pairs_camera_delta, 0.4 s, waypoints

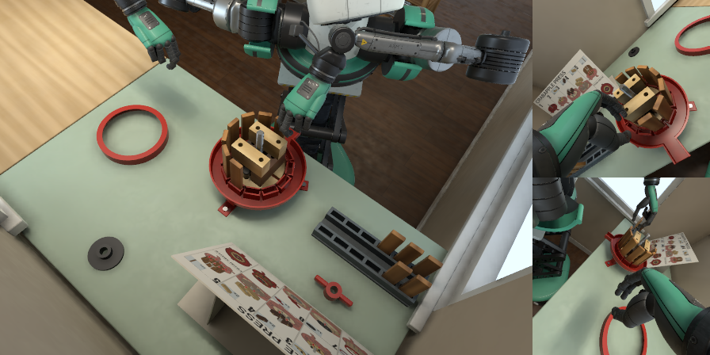R -264 -312 970, -6 50 87, 77 57 -28, 21, tips 15 28 124, 23 64 125, 6 65 126, -10 40 66, -22 39 60. L 64 -127 874, -3 50 86, 67 -63 39, 25, tips 15 -27 124, 23 -67 126, 7 -67 126, -10 -40 66, -22 -39 59. Base. Camera 895, 6 -49 -87

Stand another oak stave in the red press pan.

R: position x=+1 y=+1 z=-1 rotation rx=+0.1 ry=-0.1 rz=+0.0 grip=+1 thumb thumb_x=+0 thumb_y=+0 thumb_z=+0 index index_x=+0 index_y=+0 index_z=+0 ring ring_x=+0 ring_y=+0 ring_z=+0 little little_x=+0 little_y=+0 little_z=+0 | L: position x=+98 y=+99 z=-41 rotation rx=-0.2 ry=-0.8 rz=-0.5 grip=+1 thumb thumb_x=+0 thumb_y=+0 thumb_z=+0 index index_x=+0 index_y=+0 index_z=+0 middle middle_x=+0 middle_y=+0 middle_z=+0 ring ring_x=+0 ring_y=+0 ring_z=+1 little little_x=+0 little_y=+0 little_z=+0 | base forward=+0 left=+0 turn_left=+0.0
